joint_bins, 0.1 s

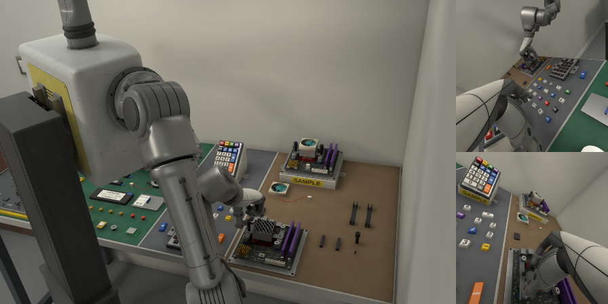R joints -12 36 -54 134 -23 -78 60, 342 -178 65, 2 -2 -100, 100 0 2, 6, tips 17 35 121, 19 64 123, 7 49 68, -11 47 60. L joints 27 72 -65 139 58 -42 -12, 378 192 133, 0 0 -100, -14 99 -1, 104, tips 9 10 133, 25 -112 135, 7 -113 135, -11 -113 131. Torso joints 906. Base. Camera -307 -903 880, 54 67 -51, 75 -66 -7

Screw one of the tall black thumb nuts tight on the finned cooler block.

143 152 119 129 153 159 105 13 128 128 128 128 129 128 128 128 130 128 127 130 128 128 128 128 128 128 128 255 128 128 128 128 128 128 128 128 128 128 128 128 128 128 128 128
